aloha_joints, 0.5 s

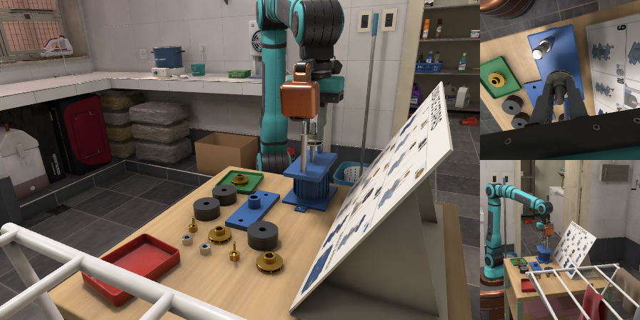R joints -13 -1 102 0 80 32, 626 135 957, 0 0 -100, 32 95 0, 20. Camera 1333 107 1170, -91 -18 -36, -18 98 -5
[-0.235, -0.026, 1.775, -0.003, 1.388, 0.562, 0.18]

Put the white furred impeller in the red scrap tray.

[-0.202, -0.006, 1.580, -0.004, 1.563, 0.613, 0.00]
